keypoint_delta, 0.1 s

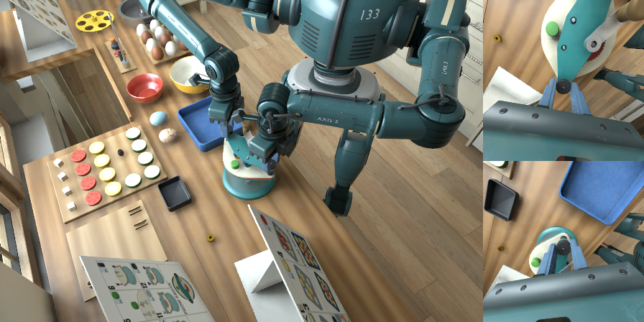R -58 719 643, 0 100 -1, 30 1 95, 26. L 52 718 526, 0 100 1, 64 -1 77, 27. Base. Camera 869, -2 80 60, 100 3 0

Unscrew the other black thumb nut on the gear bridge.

R501500499509500506489499501 L500500500490500501510500499
